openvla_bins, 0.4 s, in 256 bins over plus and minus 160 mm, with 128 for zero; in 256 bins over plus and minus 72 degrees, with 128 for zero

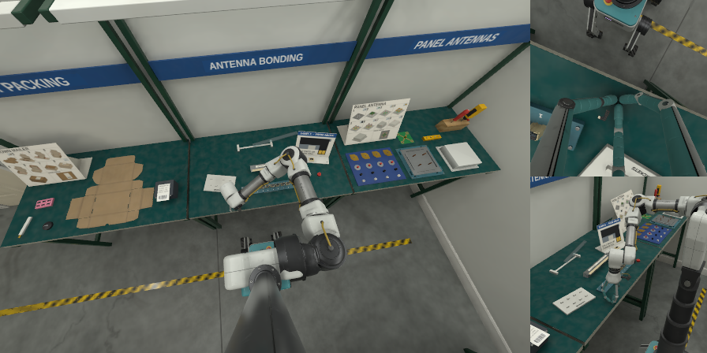R -187 194 1174, 0 41 91, -100 4 -2, 5, tips 0 -9 199, 7 4 199, -8 5 199. Base. Camera 1160, 0 -41 -91

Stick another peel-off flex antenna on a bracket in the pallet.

124 133 125 128 135 144 12 128 128 128 128 128 128 128 129 128 128 128 128
